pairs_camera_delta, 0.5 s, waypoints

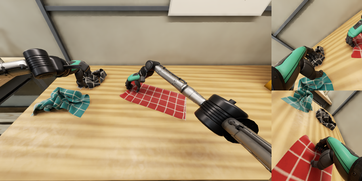R -19 -7 660, -3 73 69, -91 -30 28, 43, tips 15 17 124, 21 74 125, 4 74 125, -12 75 122, -27 90 109. L -244 -56 490, 0 53 85, 0 85 -53, 50, tips 15 -14 124, 21 -79 125, 4 -79 125, -12 -79 121, -28 -82 110. Base. Head 0 35. Camera 1282, 0 -73 -68

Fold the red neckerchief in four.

R: position x=+6 y=+5 z=+2 rotation rx=+0.0 ry=-0.4 rz=+0.4 grip=-12 thumb thumb_x=+0 thumb_y=+5 thumb_z=+0 index index_x=+0 index_y=-5 index_z=+0 middle middle_x=+0 middle_y=-6 middle_z=+0 ring ring_x=+0 ring_y=-6 ring_z=+0 little little_x=+0 little_y=+0 little_z=+0 | L: position x=+0 y=+0 z=+1 rotation rx=-0.1 ry=+0.0 rz=+0.0 grip=+1 thumb thumb_x=+0 thumb_y=+0 thumb_z=+0 index index_x=+0 index_y=-1 index_z=+0 ring ring_x=+0 ring_y=+0 ring_z=+0 little little_x=+0 little_y=+0 little_z=+0
